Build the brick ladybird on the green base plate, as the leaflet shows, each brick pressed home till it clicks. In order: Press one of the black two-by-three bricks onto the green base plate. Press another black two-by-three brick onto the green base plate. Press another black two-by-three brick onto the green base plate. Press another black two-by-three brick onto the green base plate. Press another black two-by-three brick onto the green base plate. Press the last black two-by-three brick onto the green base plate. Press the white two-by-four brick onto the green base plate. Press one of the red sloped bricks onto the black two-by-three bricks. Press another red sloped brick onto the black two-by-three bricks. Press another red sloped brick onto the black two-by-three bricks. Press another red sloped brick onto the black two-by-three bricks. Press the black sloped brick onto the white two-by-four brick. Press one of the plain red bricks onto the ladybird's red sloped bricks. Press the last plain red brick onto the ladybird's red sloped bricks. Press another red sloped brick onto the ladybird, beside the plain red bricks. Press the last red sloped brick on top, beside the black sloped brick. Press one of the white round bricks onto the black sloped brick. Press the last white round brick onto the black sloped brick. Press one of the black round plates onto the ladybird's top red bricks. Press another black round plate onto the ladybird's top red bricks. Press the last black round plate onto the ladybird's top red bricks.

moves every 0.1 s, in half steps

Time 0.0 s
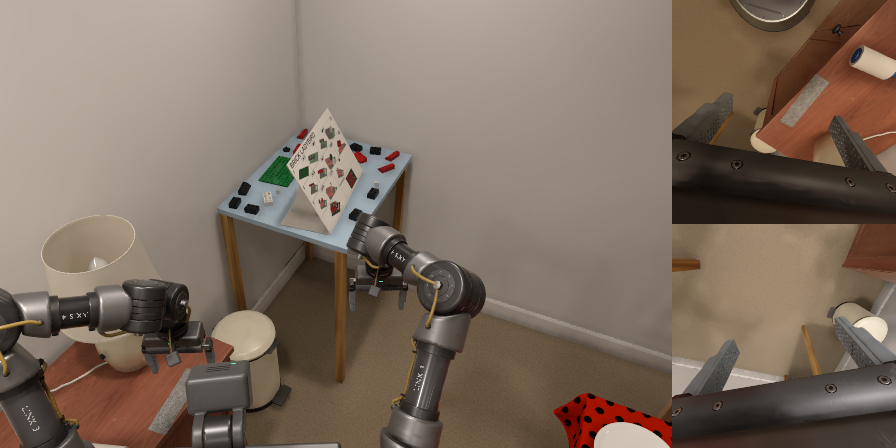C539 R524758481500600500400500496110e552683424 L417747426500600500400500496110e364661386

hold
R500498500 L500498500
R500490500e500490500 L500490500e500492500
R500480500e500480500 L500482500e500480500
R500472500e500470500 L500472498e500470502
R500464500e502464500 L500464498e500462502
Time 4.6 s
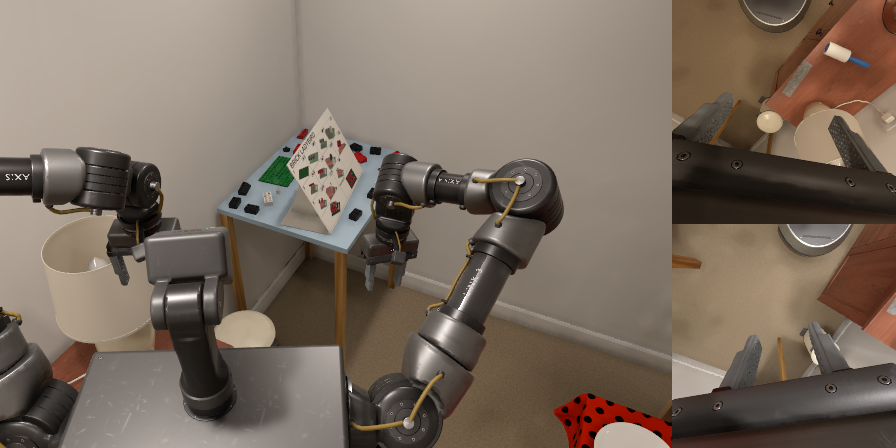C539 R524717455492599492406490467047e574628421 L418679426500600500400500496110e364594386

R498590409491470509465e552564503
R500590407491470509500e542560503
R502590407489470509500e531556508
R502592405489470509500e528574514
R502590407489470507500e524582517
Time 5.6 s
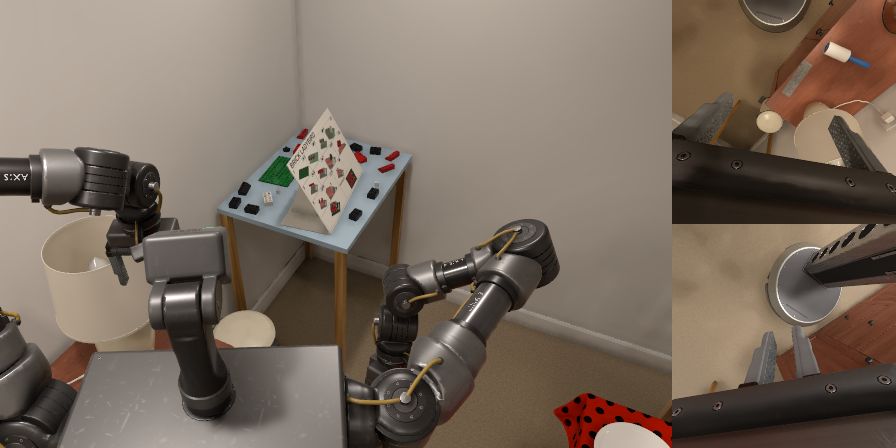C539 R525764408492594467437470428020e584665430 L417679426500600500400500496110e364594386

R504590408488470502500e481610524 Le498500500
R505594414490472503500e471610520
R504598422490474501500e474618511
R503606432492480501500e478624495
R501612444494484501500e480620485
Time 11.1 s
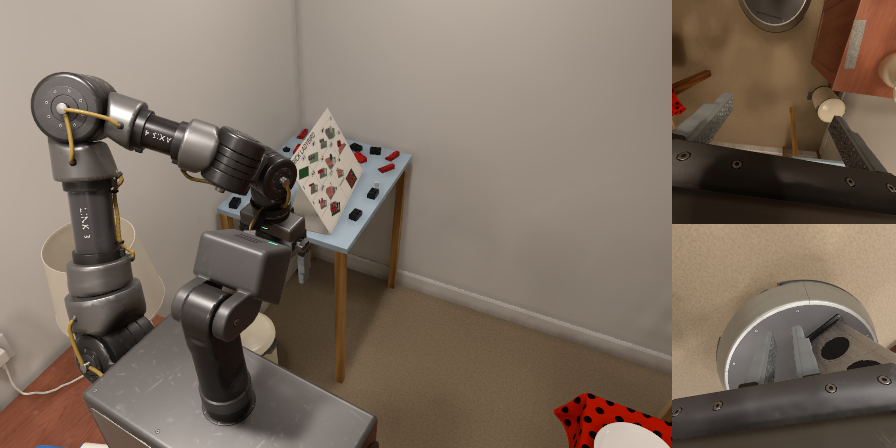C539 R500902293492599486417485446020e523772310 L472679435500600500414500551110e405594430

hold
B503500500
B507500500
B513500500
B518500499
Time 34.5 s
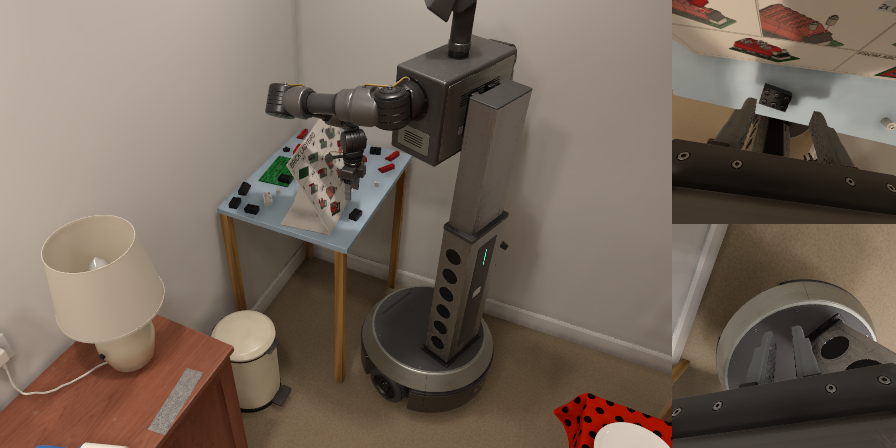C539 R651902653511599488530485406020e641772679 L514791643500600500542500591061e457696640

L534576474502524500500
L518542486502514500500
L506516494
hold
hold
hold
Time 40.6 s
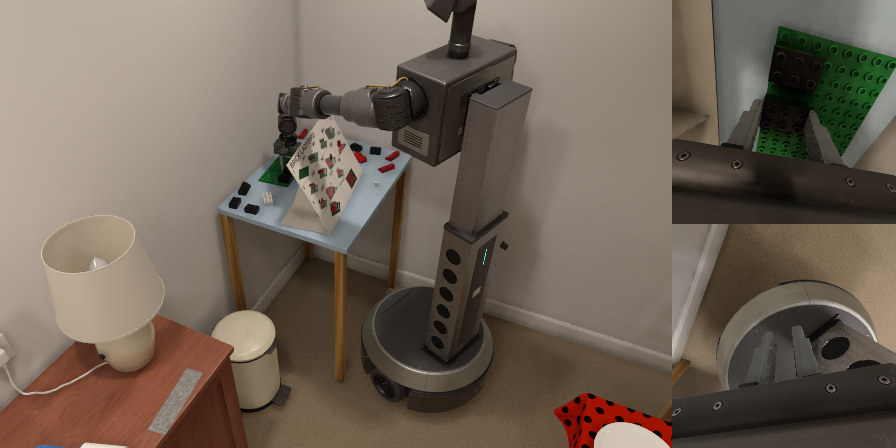C539 R651902653511599488530485406020e641772680 L452806706500600500406500534046e472706657

hold
L500502500
L500504500498500500500
L500504500
L500504500
L500506498
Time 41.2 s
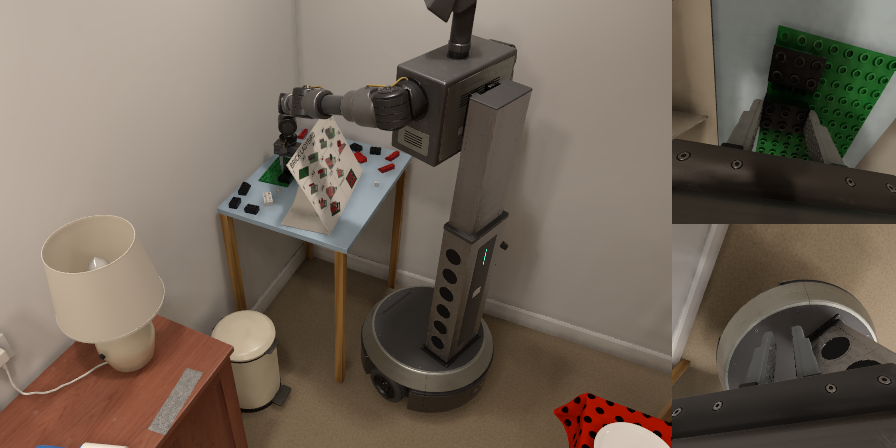C539 R651902653511599488530485406020e641772680 L452807706500600499406500534046e474707658

L500506498
L500512498
L500518498
L500526498
L500532498
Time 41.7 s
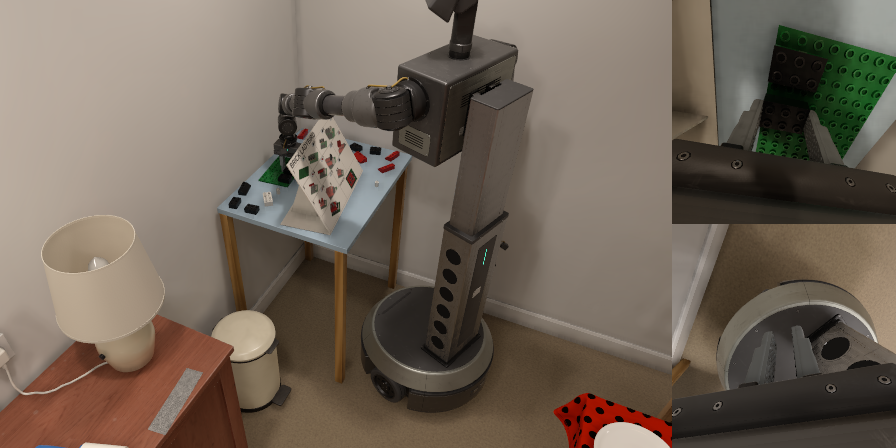C539 R651902653511599489530486406020e641772680 L452807706500600499406500534046e475708659

L500534498
hold
hold
L500516498
L500500498
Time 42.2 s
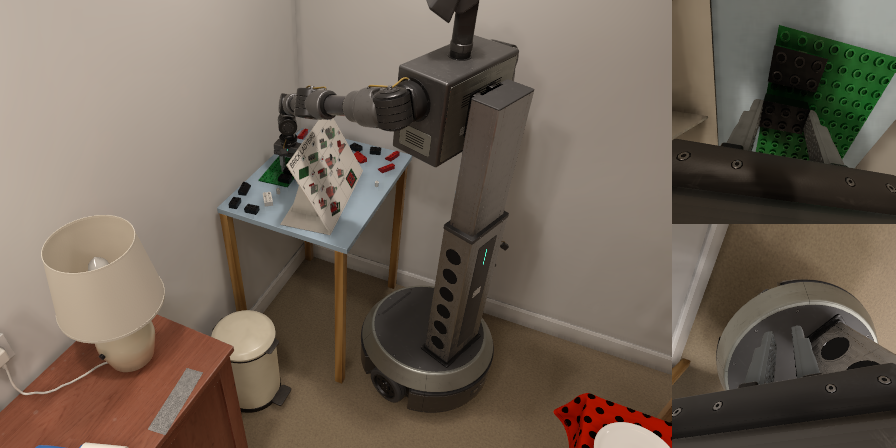C539 R651902653511599489530486406020e641772680 L452807706500600499406500534046e475708659

L498496498
L498494498
hold
hold
L500500500
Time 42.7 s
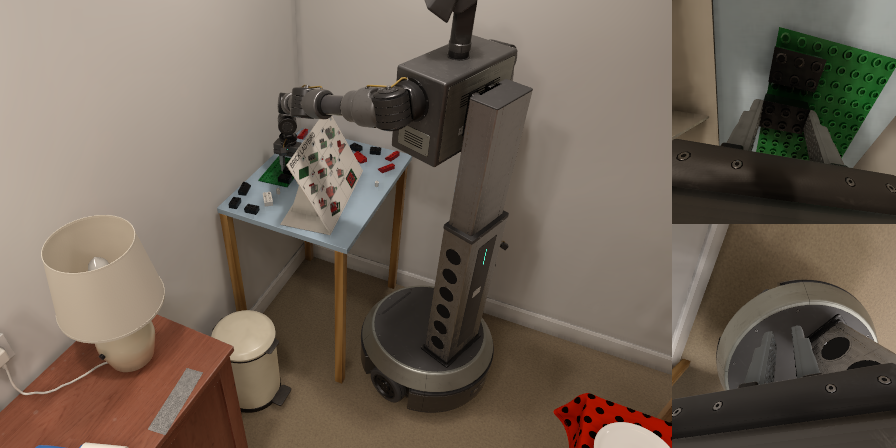C539 R651902653511599488530486406020e641772680 L452806706500600499406500534046e473707658

hold
hold
hold
hold
hold
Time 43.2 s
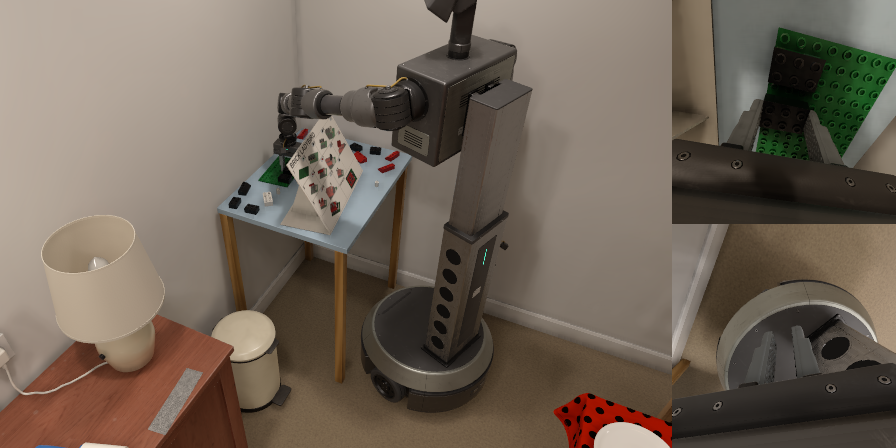C539 R651902653511599488530485406020e641772680 L452806706500600499406500534046e473707658

hold
L500502500
L502504500
L502504500
L500504500
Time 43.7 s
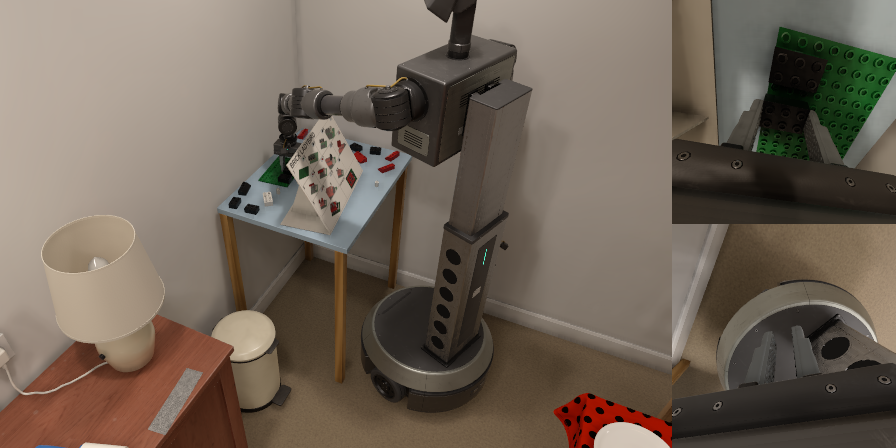C539 R651902653511599488530485406020e641772680 L452807706500600499406500534046e474707658

L500506500
L500510500
L500518500
L500524498
L500532498
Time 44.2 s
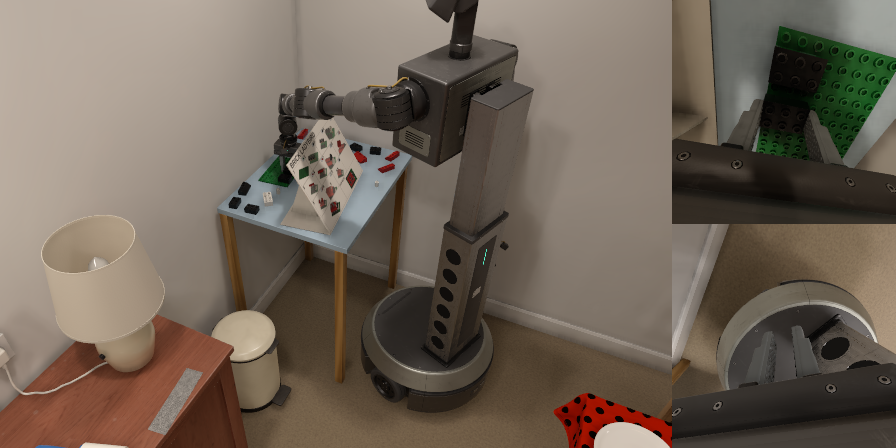C539 R651902653511599489530486406020e641772680 L452807706499600499406500534046e475708659

hold
hold
hold
L500516498
L500500498
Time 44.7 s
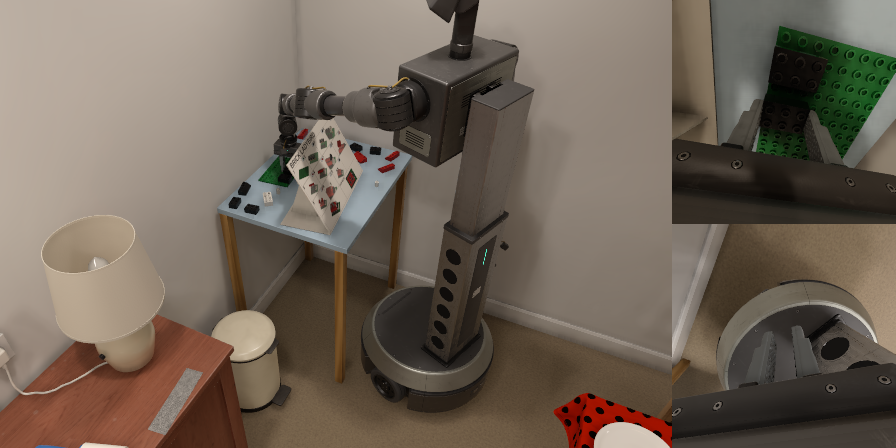C539 R651902653511599489530486406020e641772680 L452807706500600499406500534046e475708659

L500496498
L500494498
L502494498
hold
hold
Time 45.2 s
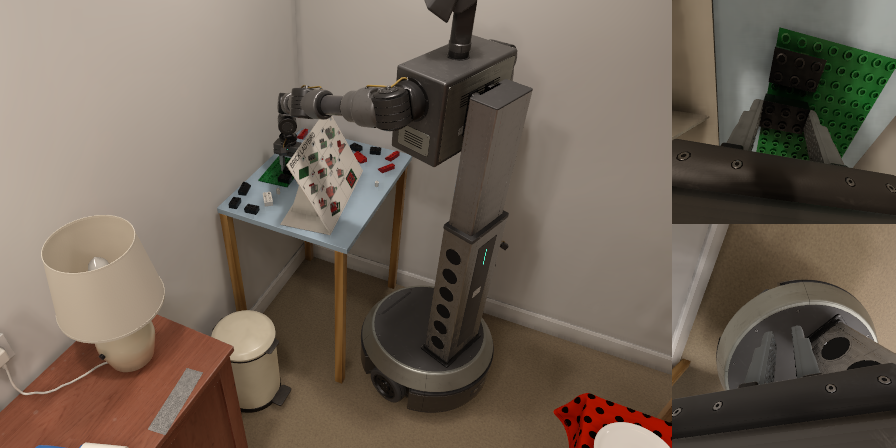C539 R651902653511599488530486406020e641772680 L452806706500600499406500534046e473707658

hold
hold
hold
L500502500
L498504502
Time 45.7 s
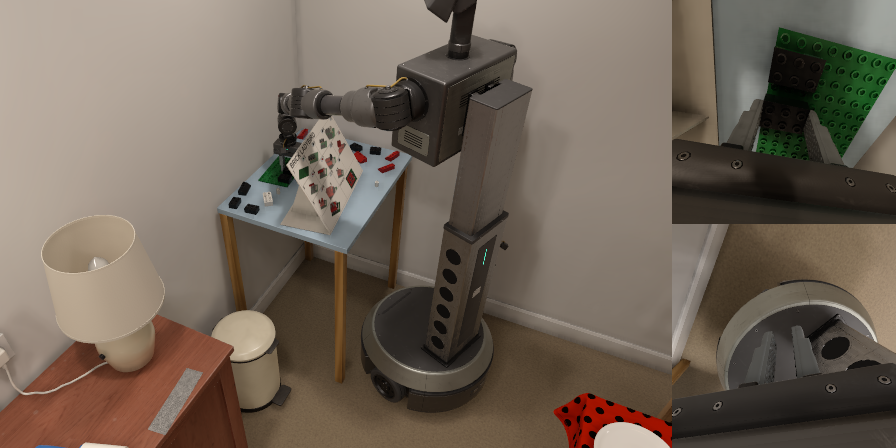C539 R651902653511599488530485406020e641772680 L452806706500600499406500534046e474707658

L498506502
L498504500
L500504500
L500508498
L500514500
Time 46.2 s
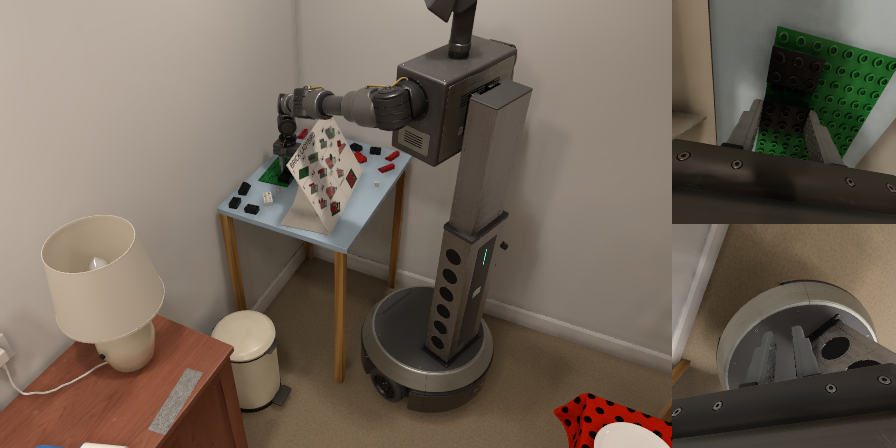C539 R651902653511599488530486406020e641772680 L451807706500600499406500534046e475708659

L500520498
L500528498
L500534498e524524512
Re500500498 L500536498e524522512
L500528498498500500500e516514508
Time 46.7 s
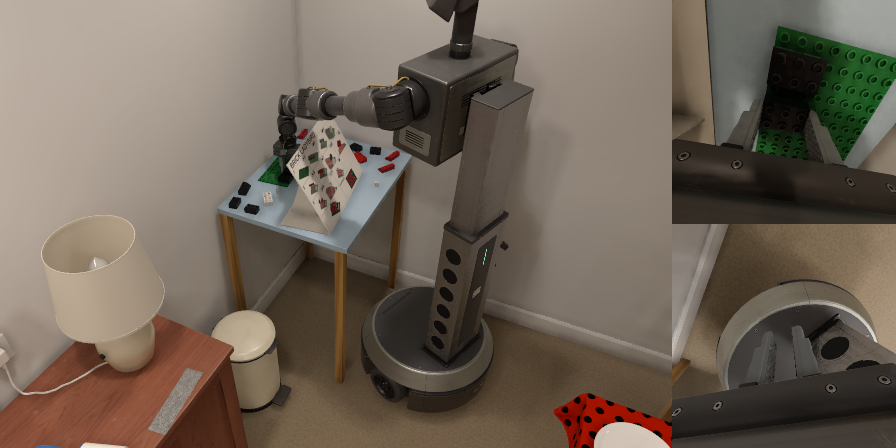C539 R651902653511599488530486406020e641772679 L451808706500600499406500534046e478709660

hold
hold
hold
L500514498
L500502500498500500510
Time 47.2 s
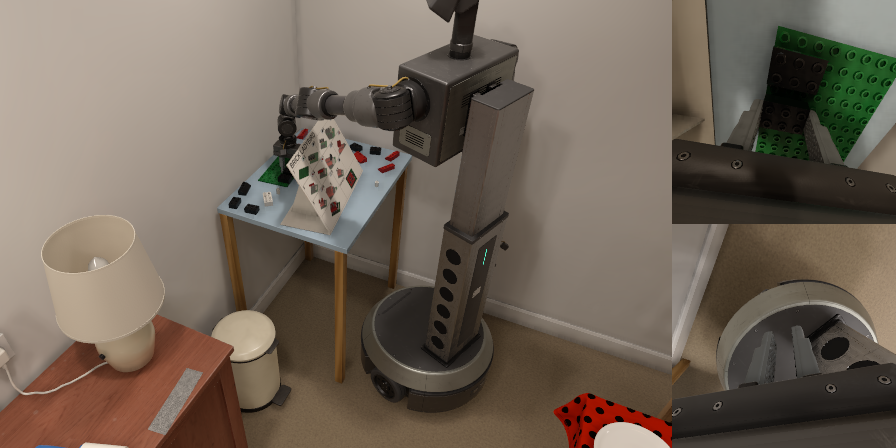C539 R651902653511599488530486406020e641772679 L451808706500600499406500534046e477709660

L500500500
L500498498
hold
L502494498
L500480498
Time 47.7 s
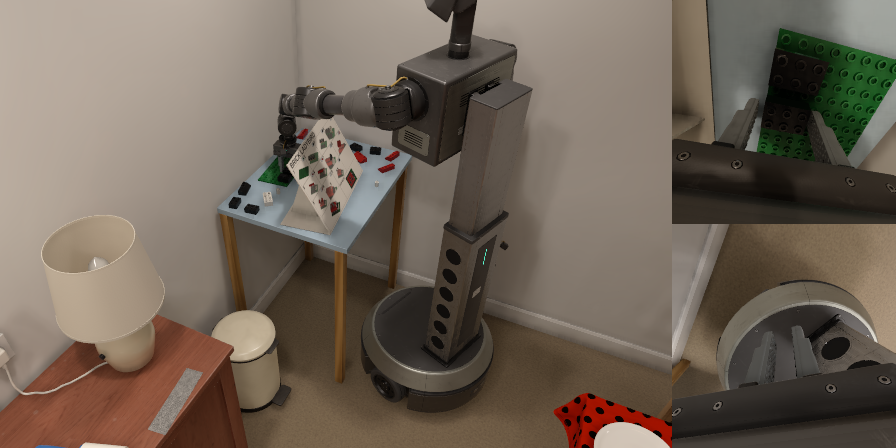C539 R651902653511599488530486406020e641772679 L451808706500600498406500534056e476708660

L498464494
L490464464
L481476426
L473490392
L467496374502500498500
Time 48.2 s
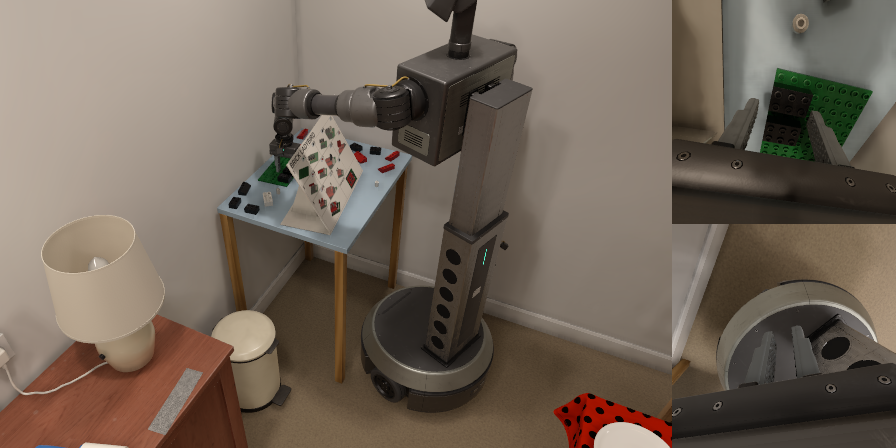C539 R651902653511599488530485406020e641772679 L448801693499600498406500534056e460700643

L467500366
L467500364
L469500366e457482374
Re502502506 L469500368e467480380
L467500368e477482380
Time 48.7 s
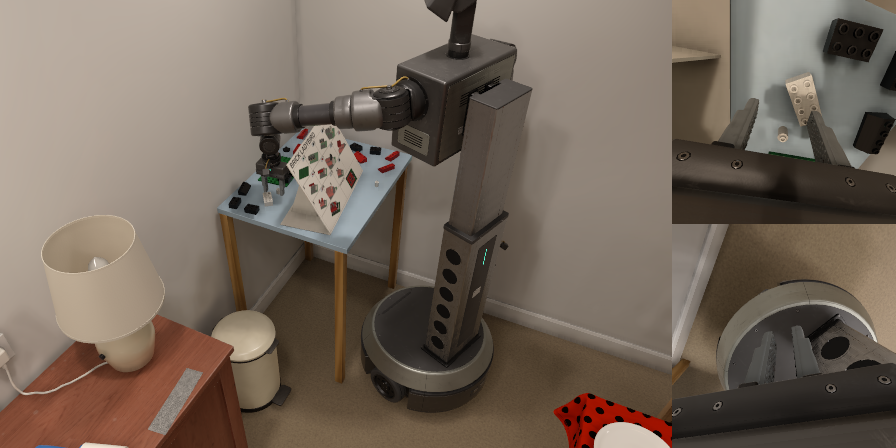C539 R651902653511599488530485406020e641772679 L440801662500600499406500534056e445697610

L467502366500500500500e485486380
L467500368
L467500366
L467500368
L467502368
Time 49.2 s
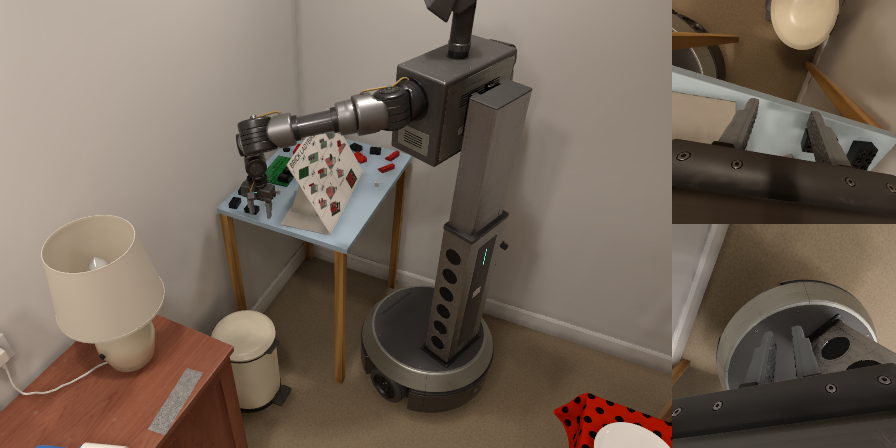C539 R651902653511599488530486406020e641772680 L431801625500600499406500534056e444693580

L467500368
L467500370
L473500390502500500500
L479500418e514486454
L490500456e508490476
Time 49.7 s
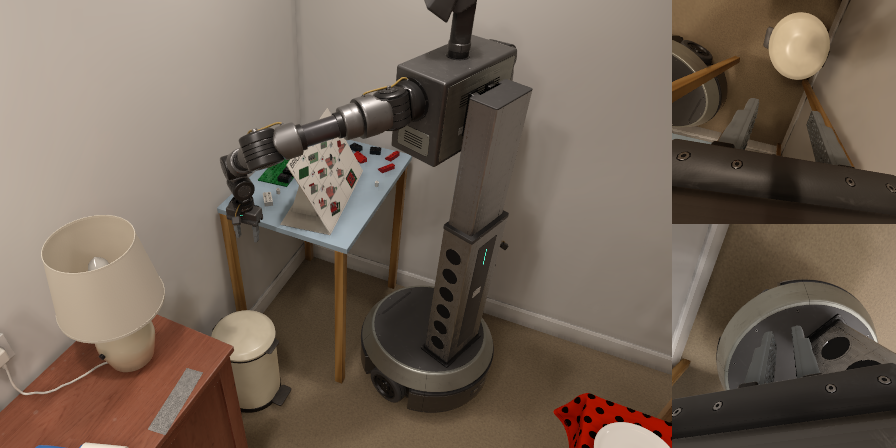C539 R651902653511599489530486406020e641772680 L423801595500600500406500534056e449690559

L496498486
hold
hold
hold
B500500497
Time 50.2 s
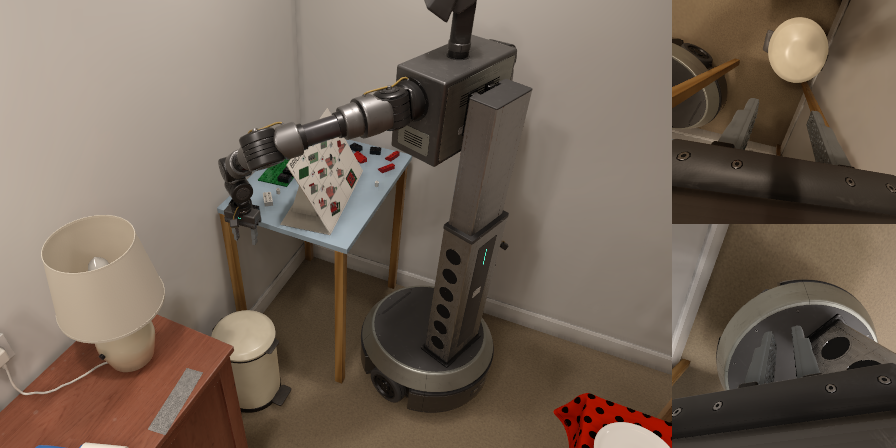C539 R651902653511599488530485406020e641772680 L423801593500600500406500534056e450689557

B500500489
L500500502 B500500476
L500500504 B500500463
L500500506 B500500451
B500500442
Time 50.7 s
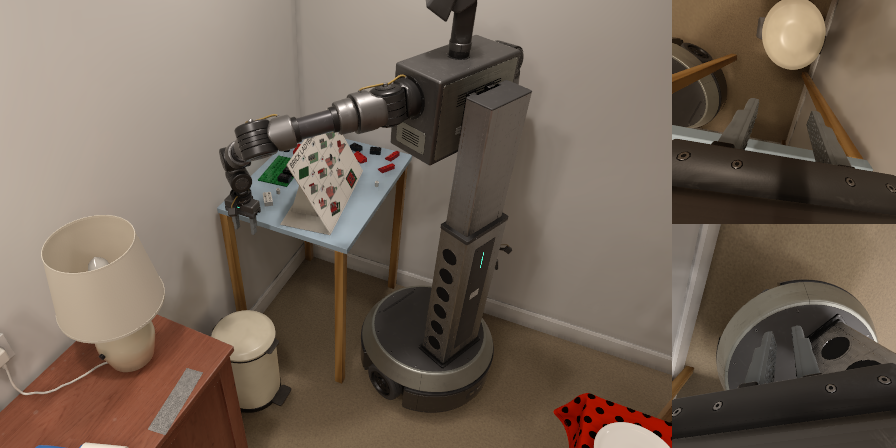C539 R654902647510599487520485403020e646772675 L420801611500600500410500544056e444689573

B500500433
R500500498 L500498502 B500500428
B500500424
B500500422
L500500500 B500500422
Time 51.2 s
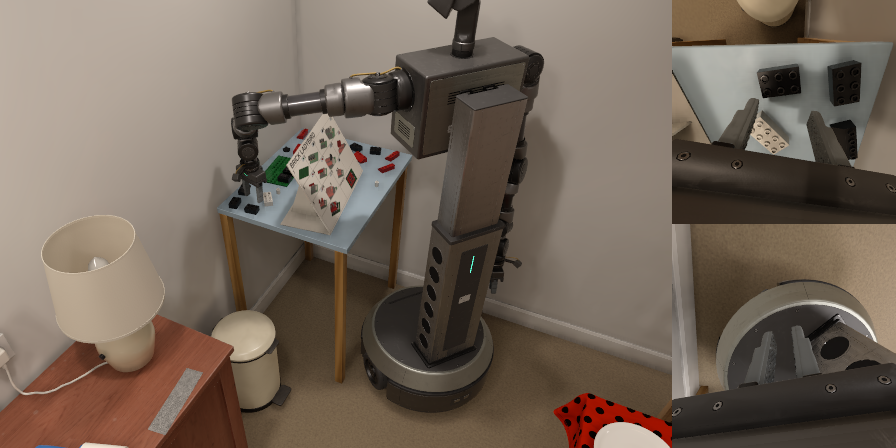C539 R657902631506599485494485401020e657772660 L423801659500600500425500566056e435689615

B500500423
B500500427
B500500436
B500500445
B500500454
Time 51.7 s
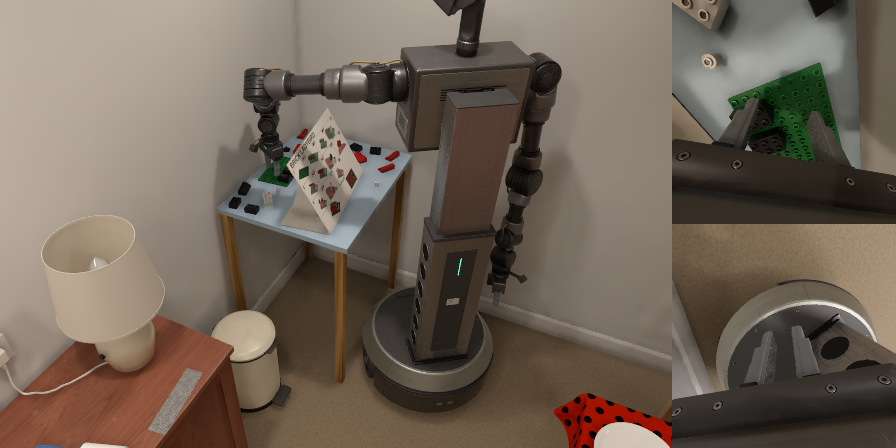C539 R657902616502599484469485406020e664772643 L437801702500600500444500583056e438689656

L499500496 B500500464
R501500502 B500500478
B500500490
L497500497
hold
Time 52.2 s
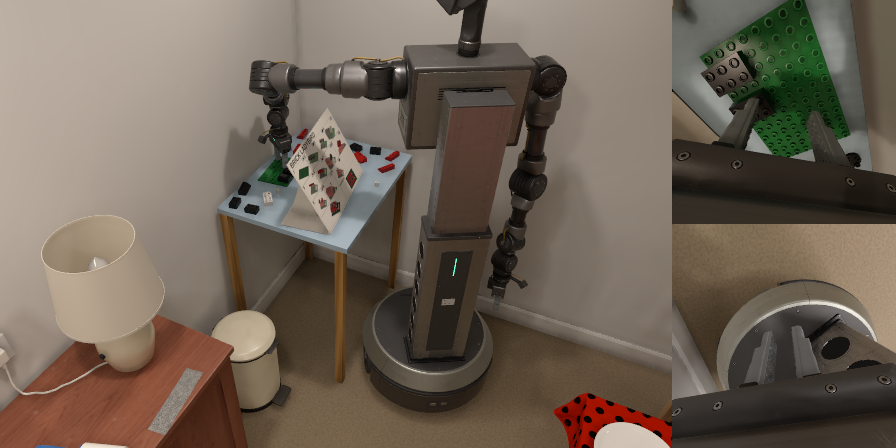C539 R656902611501599484462485409020e665772638 L443801713500600500450500587056e440689668

hold
hold
hold
L477498467500486500500
L454498431500470500500
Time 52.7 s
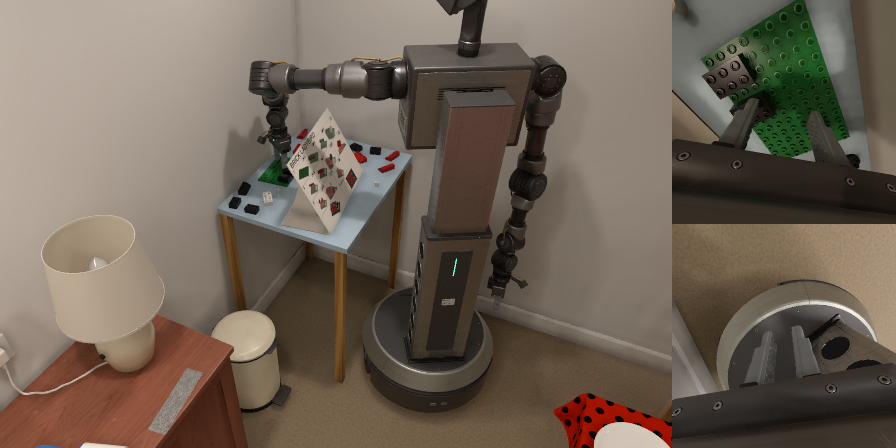C539 R656902611501599484462485409020e665772638 L441801711500600500447500585056e440689666

L435496403500458500500
L430496394500454500489
L426496392500452500500
L426496392500452500500
L426496392500452500500
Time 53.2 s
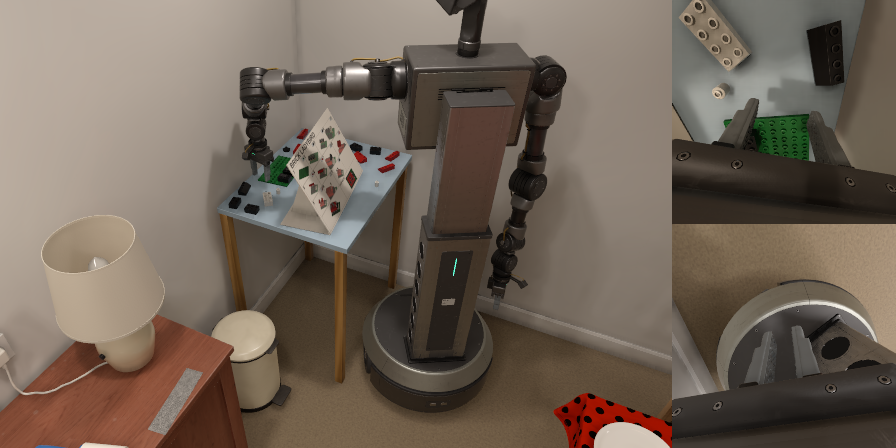C539 R656902611501599484462485408020e665772638 L423800684500600500418500558056e436685644

L428496391500452500500
L431496398500456500500
L436496407500460500500
L452496428500468500500
L466498448500476500500
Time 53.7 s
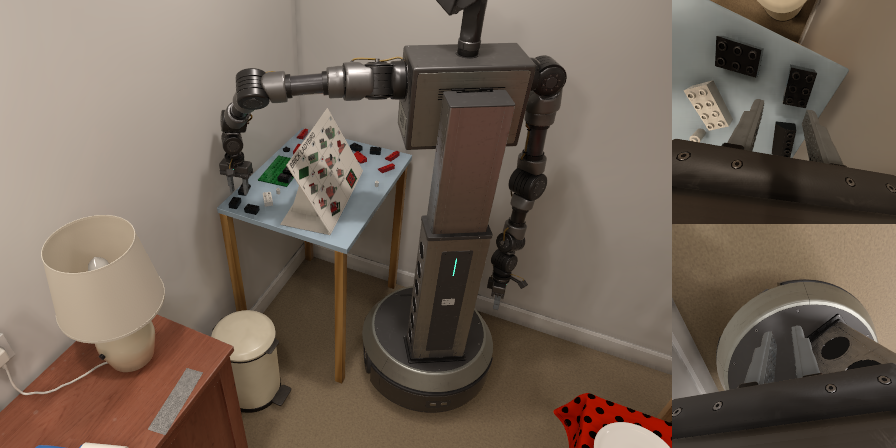C539 R656902611501599484462486408020e665772638 L407799660500600500403500524045e436681631

L482500473
hold
L500498500498500501500
hold
hold
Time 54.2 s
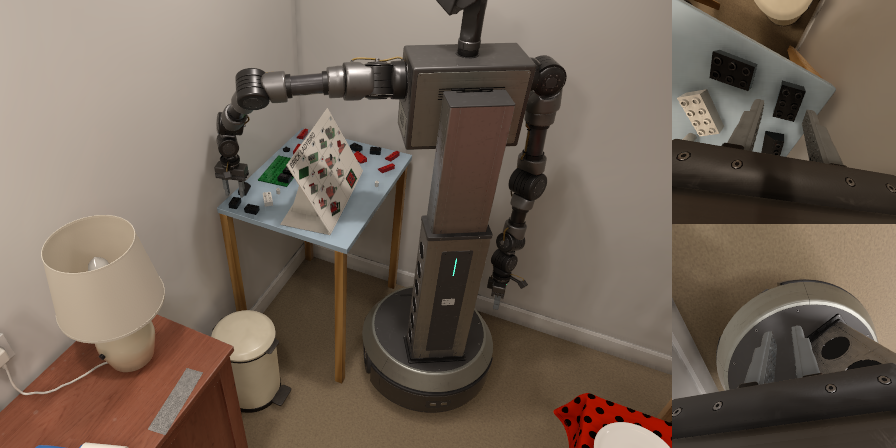C539 R656902611501599484462485408020e665772638 L404799656500600500402500518045e436681630

hold
hold
L494516505500506500500
L488532508500512500500
L491540505500510500500
L497538503
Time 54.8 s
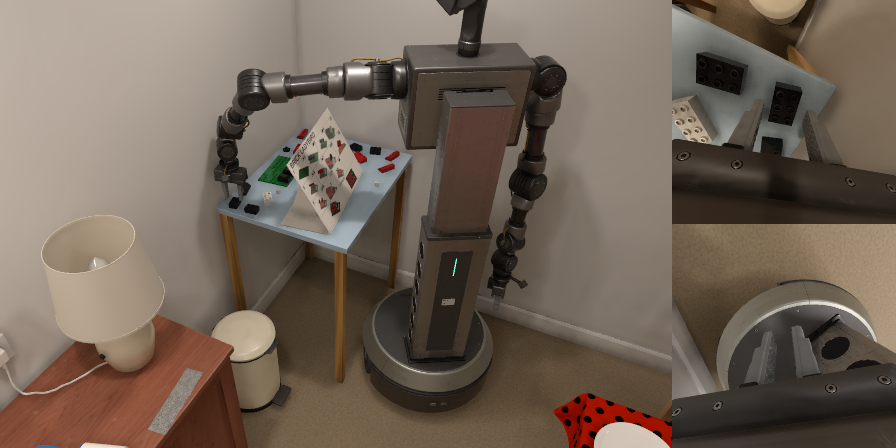C539 R656902611501599484462485408020e665772638 L403804657500600500403500524045e435684635

L502530499
L502522499500500500475
L502514499
hold
hold
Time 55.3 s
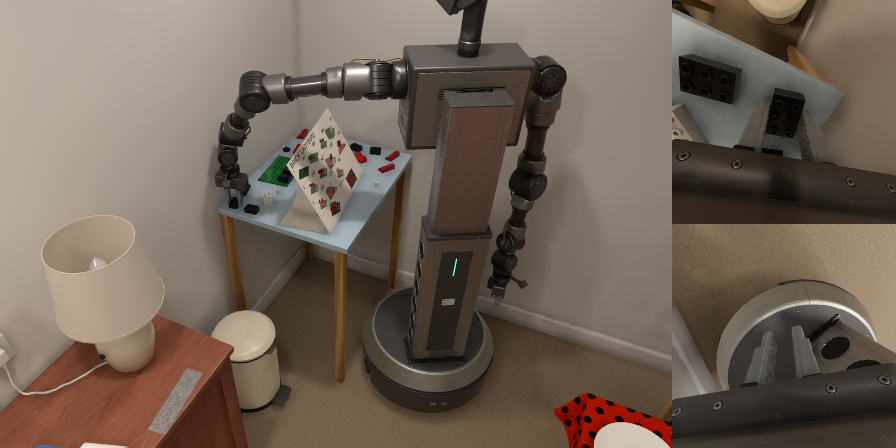C539 R656902611501599484462485408020e665772638 L403810657500600500403500524033e436688640

hold
hold
L500496500
L500484500
L501472502
L509466511500508500500
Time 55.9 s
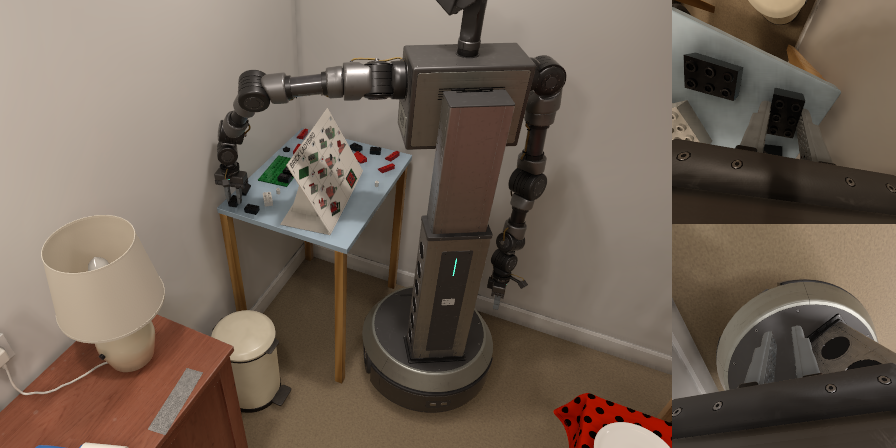C539 R656902611501599484462485408020e665772638 L403808657500600500403500524030e435686637

L521466522500518500500
L533472535500530500500
L543478547500540500500
L558488568500554500500
L573494582500566500500
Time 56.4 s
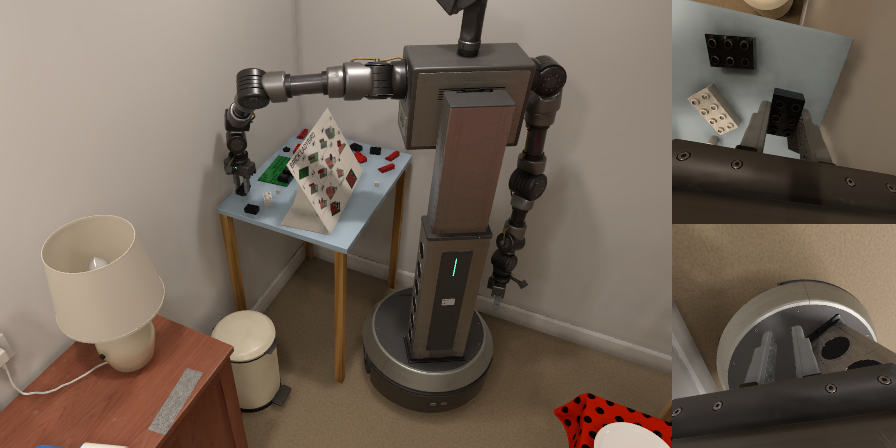C539 R656902611501599484462486408020e665772638 L412800667499600500414500551030e435683635

L581498591500572500500
L581500591500574500500
L581500591500574500500
L581500591499574498500
L581500591499572498500
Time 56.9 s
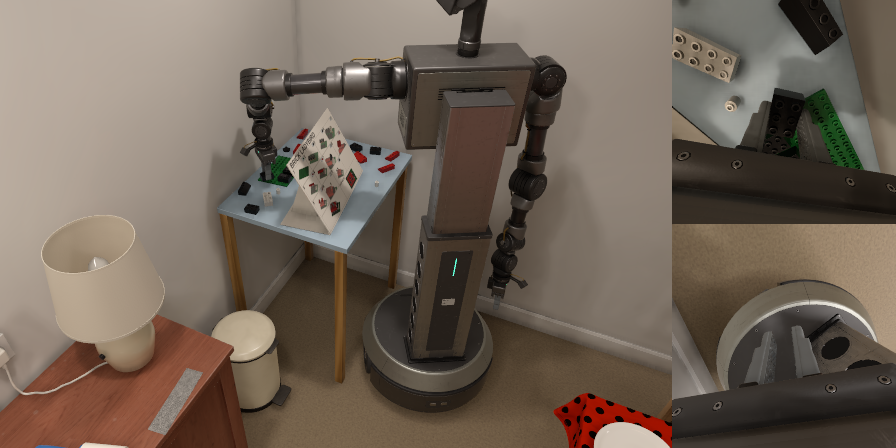C539 R656902611501599484462485408020e665772638 L433800691500600500463500593030e436687648

L579500590500572500500
L579500590500572500500
L577500584500570500500
L564500572500558500500e521508574
L548500553500544500500
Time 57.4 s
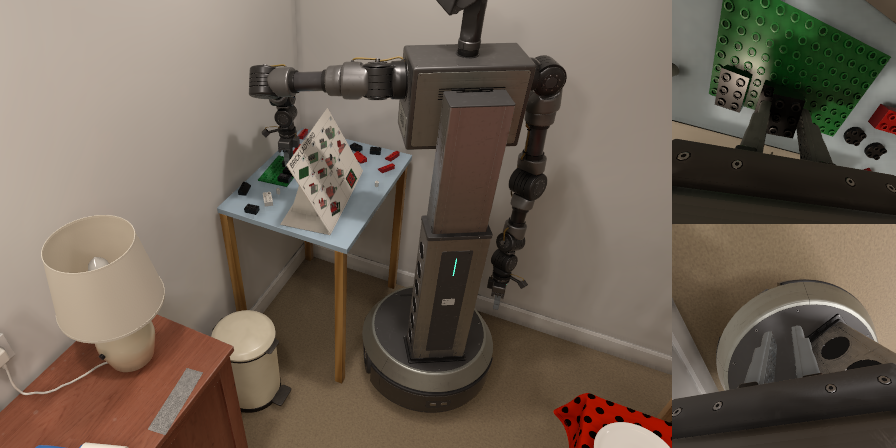C539 R656902611501599484462485409020e666772639 L452801713500600500523500597030e440692667

L528500529500524500500
hold
hold
L499500498502500499500
hold
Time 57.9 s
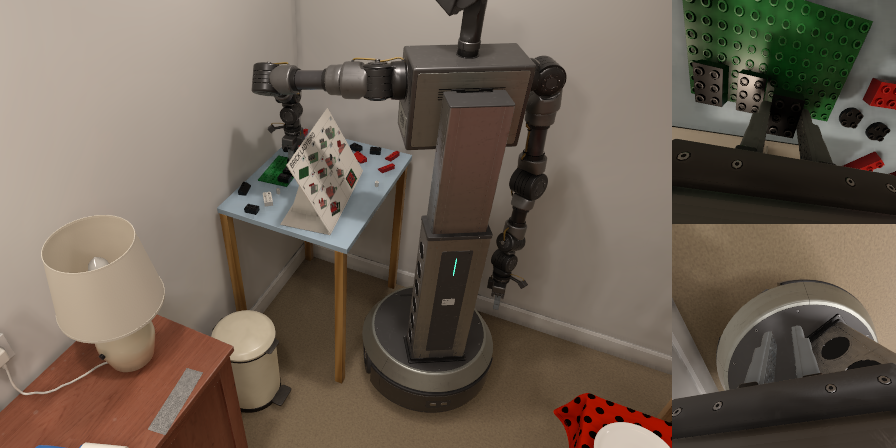C539 R656902611501599484462486408020e666773639 L455801716500600500534500594030e442692671

L500500500500500500500
L500508503
L499524508501500502500
L498530510
L498524507
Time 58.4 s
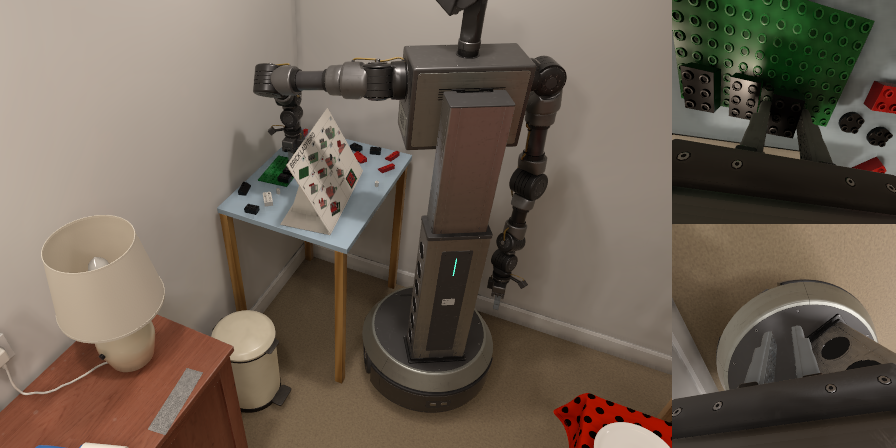C539 R656902611501599484462485408020e666773639 L455804718500600501534500594030e443694673

L500514503
hold
hold
hold
hold
L500502500
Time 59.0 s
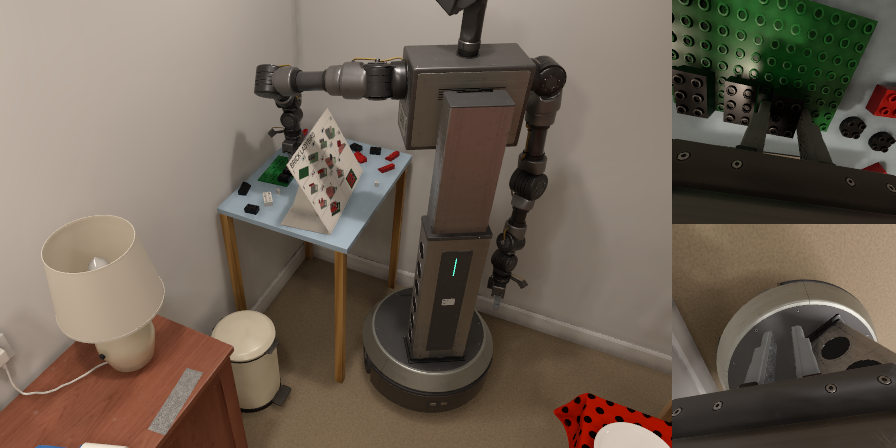C539 R656902611501599484462485408020e666773639 L455806718499600501534499594030e443695674

L502506499
L502508499497500500500
L500508500
L500510500
L499514498
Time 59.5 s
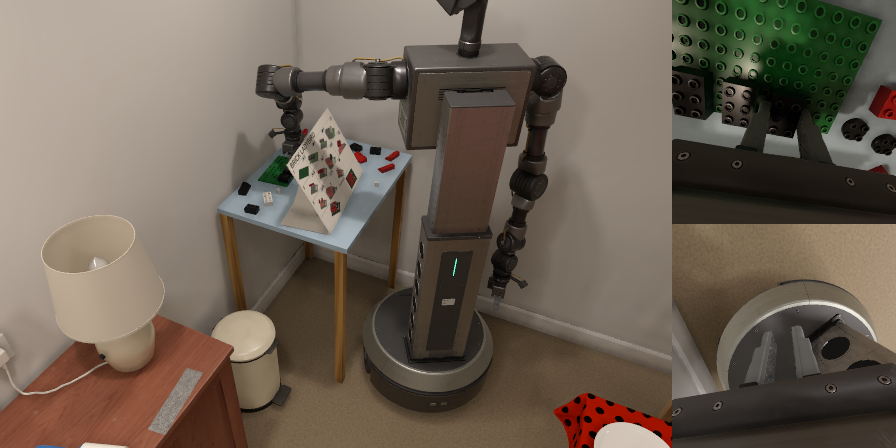C539 R656902611501599484462486408020e666773639 L455807718499600500534500594030e444696675

L499522498
L499528498
L499524498
hold
hold
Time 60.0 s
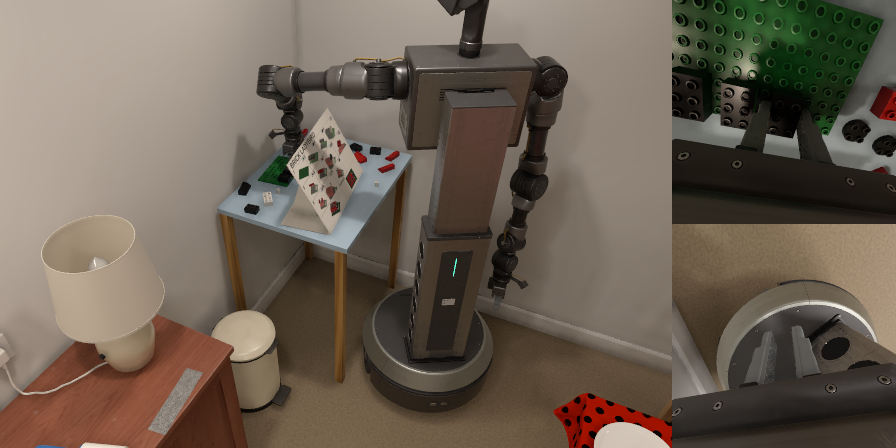C539 R656902611501599484462486408020e666772639 L455808718499600500534500594030e444697675

L499512498
L499502498500500500510
L499500498500500500508
hold
hold
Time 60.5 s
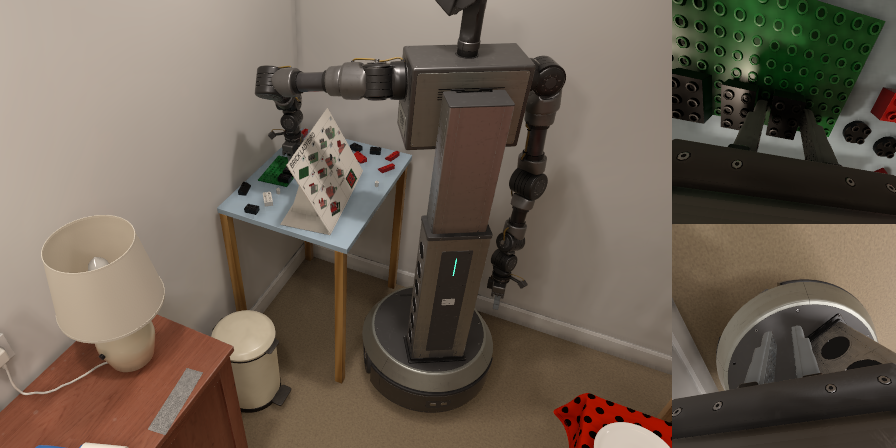C539 R656902611501599484462485409020e666773639 L455809718499600500534500594038e444696675

L503494500
L501478502
L502462506
L519464534
L542474567500500500523
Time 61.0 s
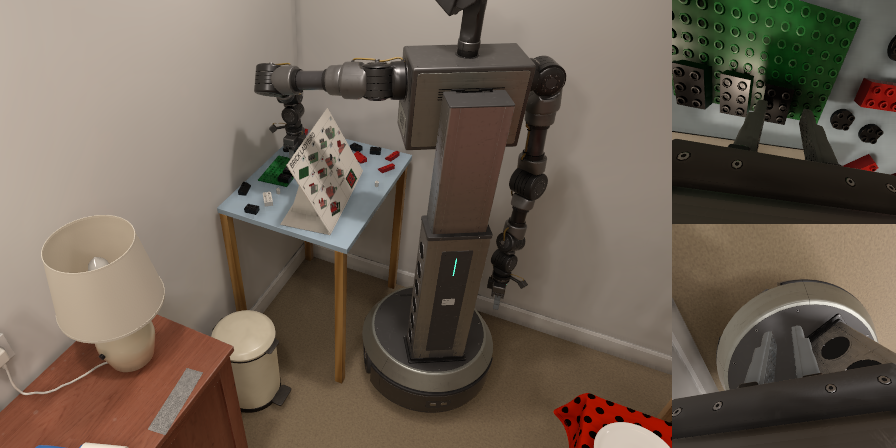C539 R656902611501599484462486408020e666773639 L457802722499600501534500594038e444694675

L563488599500498500500
L576494611500492500500e561510606
L594498598500474500500e567514600
L610496577500452500500
L626496545500426500500
